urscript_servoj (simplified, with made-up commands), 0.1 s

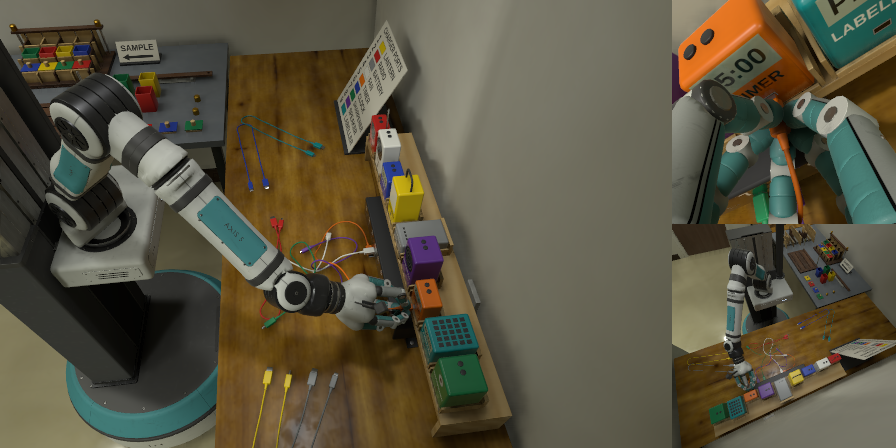R joints 36 29 106 -75 -32 -128, 700 -303 101, 87 1 -49, -49 0 -87, 5, tips 0 -15 143, 10 -3 146, 5 7 146, -6 7 145, -12 -3 147. Torso joints 471. Base. Camera 509 -710 906, 9 62 -78, 99 -13 1
servoj([0.6265, 0.4981, 1.8468, -1.3052, -0.5667, -2.2277])
rq_move(246)
set_thumb([0.000, -0.015, 0.143])
set_index([0.010, -0.003, 0.146])
set_middle([0.005, 0.007, 0.146])
set_ring([-0.006, 0.007, 0.145])
set_little([-0.012, -0.003, 0.147])
set_torso([0.471])
set_base([0.000, 0.000, 0.0000])

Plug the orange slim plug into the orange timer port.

servoj([0.6204, 0.5066, 1.8317, -1.3110, -0.5610, -2.2182])
rq_move(239)
set_thumb([0.000, -0.002, 0.135])
set_index([-0.018, 0.006, 0.124])
set_middle([-0.012, -0.016, 0.124])
set_ring([0.010, -0.014, 0.125])
set_little([0.018, 0.006, 0.123])
